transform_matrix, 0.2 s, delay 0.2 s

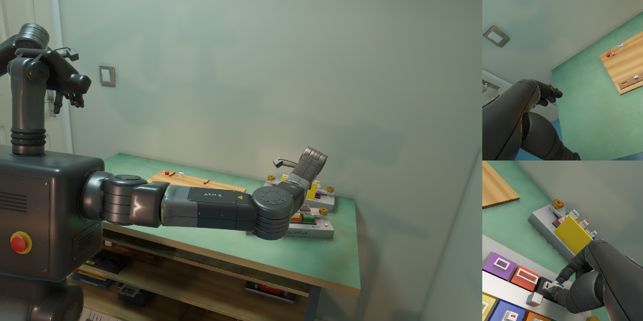R 498 -633 98, 7 1 -100, 99 8 7, 0, tips 15 37 124, 16 54 126, 6 46 63, -10 43 55, -22 42 50. L 386 124 361, 0 0 -100, -100 0 0, 96, tips 15 12 123, 21 -106 124, 4 -106 125, -13 -107 122, -28 -104 102. Base. Camera -558 -544 598, 93 10 -34, 14 -99 9
right matrix: -0.081 0.994 0.069 0.498 0.997 0.080 0.010 -0.633 0.005 0.070 -0.998 0.098; gripper: 0.000; thumb: 0.015 0.037 0.124; index: 0.016 0.054 0.126; middle: 0.006 0.046 0.063; ring: -0.010 0.043 0.055; little: -0.022 0.042 0.050
left matrix: -0.001 -1.000 -0.004 0.386 -1.000 0.001 0.004 0.124 -0.004 0.004 -1.000 0.361; gripper: 0.096; thumb: 0.015 0.012 0.123; index: 0.021 -0.106 0.124; middle: 0.004 -0.106 0.125; ring: -0.013 -0.107 0.122; little: -0.028 -0.104 0.102
base: 0.000 0.000 0.000

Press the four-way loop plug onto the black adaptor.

right matrix: -0.086 0.993 0.076 0.502 0.996 0.084 0.025 -0.633 0.018 0.078 -0.997 0.094; thumb: 0.017 0.050 0.119; index: 0.019 0.040 0.120; middle: 0.006 0.045 0.063; ring: -0.010 0.044 0.055; little: -0.021 0.042 0.050
left matrix: -0.001 -1.000 -0.005 0.386 -1.000 0.001 0.004 0.124 -0.004 0.005 -1.000 0.361
